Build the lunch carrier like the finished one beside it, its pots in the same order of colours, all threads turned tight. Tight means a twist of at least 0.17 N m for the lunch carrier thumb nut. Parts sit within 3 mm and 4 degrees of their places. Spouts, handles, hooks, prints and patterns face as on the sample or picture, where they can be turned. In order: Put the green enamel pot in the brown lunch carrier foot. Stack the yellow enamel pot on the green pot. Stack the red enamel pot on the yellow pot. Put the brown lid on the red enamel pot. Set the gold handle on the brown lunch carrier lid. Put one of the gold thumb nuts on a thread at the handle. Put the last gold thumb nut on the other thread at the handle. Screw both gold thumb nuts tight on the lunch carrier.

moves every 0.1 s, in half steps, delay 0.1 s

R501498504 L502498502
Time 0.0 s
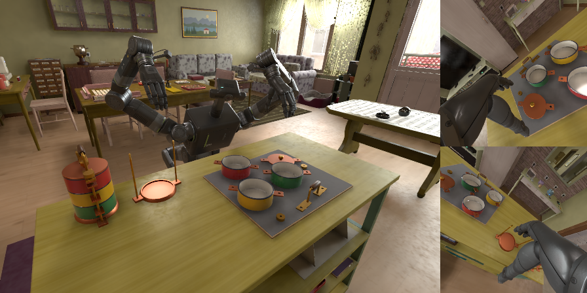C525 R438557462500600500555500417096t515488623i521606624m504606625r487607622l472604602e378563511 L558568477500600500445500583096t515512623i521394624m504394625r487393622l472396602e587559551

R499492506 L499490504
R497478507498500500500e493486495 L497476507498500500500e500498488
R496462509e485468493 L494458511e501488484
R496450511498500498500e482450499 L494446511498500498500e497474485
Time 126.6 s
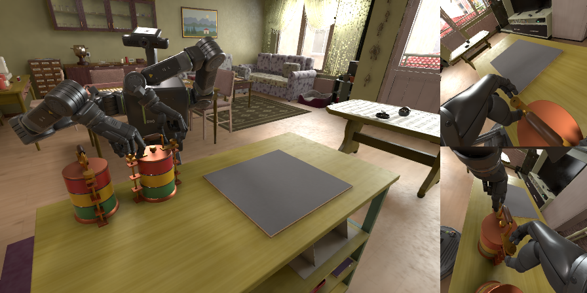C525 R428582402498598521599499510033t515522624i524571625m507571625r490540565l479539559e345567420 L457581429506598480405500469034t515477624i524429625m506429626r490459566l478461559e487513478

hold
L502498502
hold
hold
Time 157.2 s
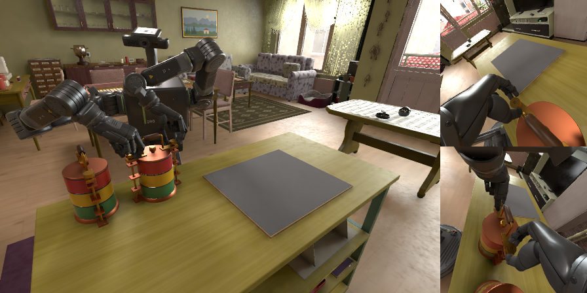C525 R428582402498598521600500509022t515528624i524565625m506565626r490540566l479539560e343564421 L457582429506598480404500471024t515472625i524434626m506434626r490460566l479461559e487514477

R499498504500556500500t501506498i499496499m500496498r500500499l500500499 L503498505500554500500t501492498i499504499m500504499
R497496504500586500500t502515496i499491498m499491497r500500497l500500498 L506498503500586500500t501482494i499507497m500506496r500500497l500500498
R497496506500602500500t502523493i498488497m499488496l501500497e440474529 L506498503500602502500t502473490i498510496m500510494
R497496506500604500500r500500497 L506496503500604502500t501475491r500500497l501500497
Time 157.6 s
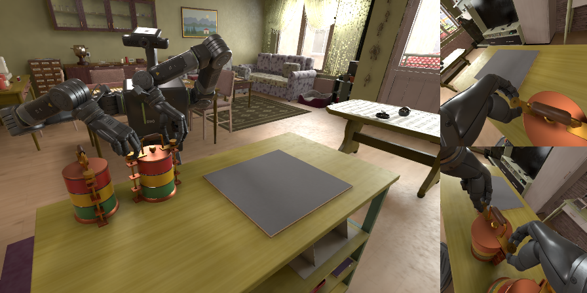C525 R428582402507598520593500465019t515530623i524565625m506564624r490540564l479539558e335563424 L457582429497598480401500516020t516471625i524437625m506436625r490460564l479461558e494511482

R499496506500602500500i498488496r500500497l501501497 L507496503498602500500i498510497m499511496r500500497
R501498506500604500500i498487496 L507496503498602500500l501499497
R501498506500606500500r500500497l500500498 L506496501500606500500t499476492r500500497
R501498506500610500500r499500497l500500498e560452483 L506496499500610500500e607566547
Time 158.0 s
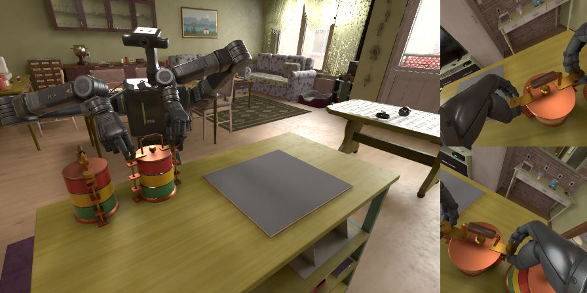C525 R428582403518598510546500411018t515530624i523564625m506563625r491540561l479540555e330556427 L457582429484598487437500578019t517470624i523436625m505436625r491460561l479460555e514516490

R501498504500602500500 L506496499498596502500i499511496r499500497l500500498
R501496504500588500500r500501498l500501498 L506496499498572502500
R502496502500558500500 L504496499500542502500t498477491r500499498l500499498
L502496500500518502500
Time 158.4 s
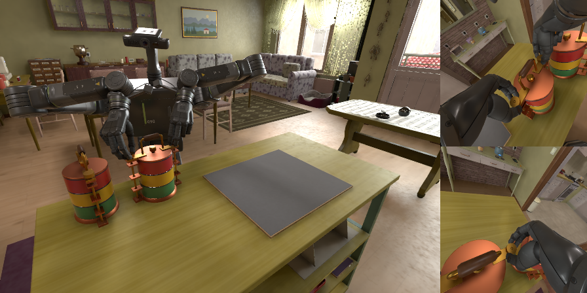C525 R428582403521598496482500402018t514530624i523563625m506563625r490541558l479540552e343548424 L457582429480598498493500600018t517469624i524437625m505436625r490460558l479460553e532528497

R498498502500506500500i499489496r499501499l500501499 L500496502500504500500
L500496502t498478492m501513495r499499499l500499499
hold
Rt501515496i499492498m500494498 Lt499484495i499508498m500510496r500499499
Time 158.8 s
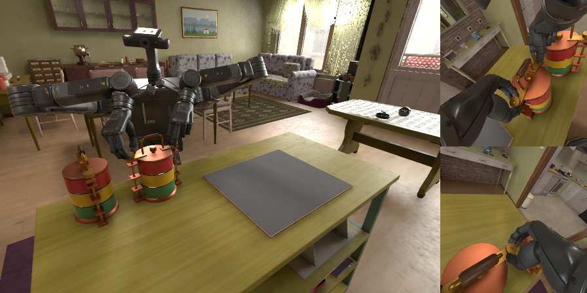C525 R428582403520598494476499403018t515530624i524563625m506563625r490542557l478541551e346547423 L457582429480598499498501600018t515469624i524437625m506435626r490458557l479459551e533530498

R500496502502496500500t500505499i499498500m500498500 L504496501502496502500t500495499i499502500m499503499r501500500l500501500
R502496502502492500500t500499500i500501500m500501500 L504496501502492502500t501500500i500499500m499500500r501501501
R502498502500486500500t500499500i500501500 L506498501500484500500t501501500i500499500m499499500r500501501
R502498502500474500500t500498499i500502499m500502499 L506498501500474500500t500501499i500499499m499498499e482478497
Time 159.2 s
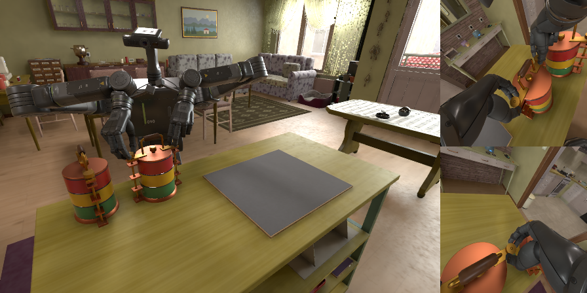C525 R428582403520598496479500402022t515528624i524565625m506564625r490542557l478542551e346547423 L458582429479598499494500600022t515471625i524435625m506433626r491459557l478459551e533530498

R500498500500442500500t500498500i500502500m500502500 L504498503500448500500t500501499i500498499m499498499
R500498498502410500500t500495500i500505500m500506500r500500502l500499501e423534520 L499498504502424500500t499506500i499494500m500495500r500500502l501500502
R498498498500396500500m500506500r500500504l501498503 L495498503500406500500t500506500i499493500m501497500r500500504l500500502
R498498498500394498500r500499503l501497504 L495498503500398498500t500504500i499496500r500501503l500501505e397442454
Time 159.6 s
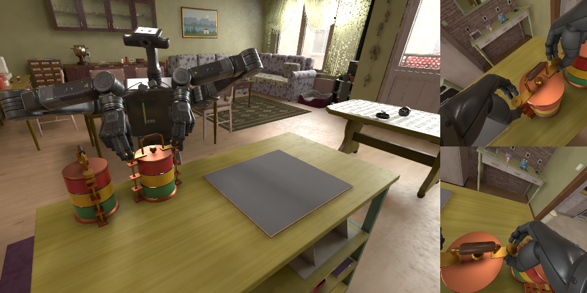C525 R428582403519598506525501403029t515524624i524569625m506569625r490541558l478541552e337551425 L458582429481598491455499589030t515475624i524430625m505430625r491459558l479460552e527523495

R500500498500396498500m501501500r500499506l501499505 L495498503500396498500i500500501l500501503
R503498496500396498500 L497498504500396500500i500501500r500500502
R506496499500394498500r500500504l500500503 L497498504500394500500i500501500r500500502l500500502e395482454
R506498499500394498500 L497500504502394500500
